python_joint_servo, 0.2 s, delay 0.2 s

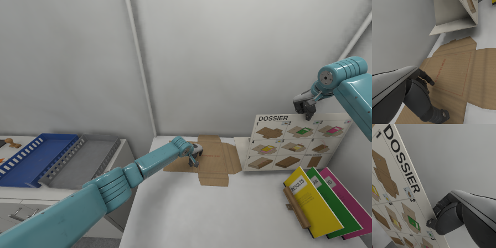R joints 67 49 -37 78 39 -93 -9, 558 -487 1176, -15 -46 -87, 97 9 -22, 0, tips 14 37 123, 20 49 124, 2 49 123. L joints 52 -2 -64 49 36 -44 11, 555 -50 885, 1 -1 -100, -80 61 -1, 47, tips 15 -4 123, 16 -89 124, 6 -43 74. Torso joints 430. Base. Camera 119 0 1497, 77 1 -64, 1 -100 0
right.servo_j([1.172, 0.862, -0.642, 1.363, 0.687, -1.620, -0.153])
right.gripper.move(0.000)
right.move_thumb(0.014, 0.037, 0.123)
right.move_index(0.020, 0.049, 0.124)
right.move_middle(0.002, 0.049, 0.123)
left.servo_j([0.910, -0.033, -1.113, 0.857, 0.629, -0.764, 0.195])
left.gripper.move(0.047)
left.move_thumb(0.015, -0.004, 0.123)
left.move_index(0.016, -0.089, 0.124)
left.move_middle(0.006, -0.043, 0.074)
torso.move(0.430)
base.move(0.000, 0.000, 0.000)

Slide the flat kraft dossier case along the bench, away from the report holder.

right.servo_j([1.173, 0.861, -0.642, 1.362, 0.686, -1.622, -0.154])
right.move_thumb(0.017, 0.070, 0.106)
right.move_index(0.019, 0.026, 0.110)
right.move_middle(0.005, 0.039, 0.118)
left.servo_j([0.938, -0.045, -1.242, 0.759, 0.717, -0.654, 0.218])
left.move_thumb(0.014, -0.004, 0.123)
left.move_middle(0.006, -0.043, 0.075)
